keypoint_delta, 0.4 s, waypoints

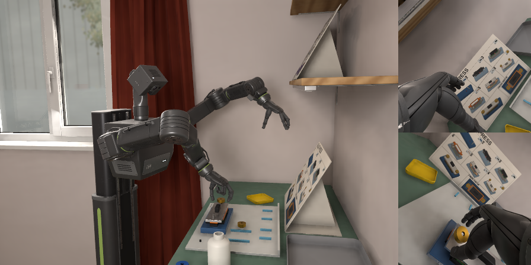R 76 450 1349, 2 100 -1, 98 -2 -22, 51, tips 12 8 105, 20 71 105, 5 72 105, -8 34 52, -18 33 48. L 323 183 1490, 0 100 0, -89 0 45, 81, tips 13 10 103, 18 -89 104, 3 -90 105, -11 -90 102, -24 -88 86. Base. Camera 527, 0 13 99, 100 2 0

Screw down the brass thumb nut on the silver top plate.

R507501501494500502503501500t500500500m500500500r500499503l500500502 L500500500500500500500500500 B500500500
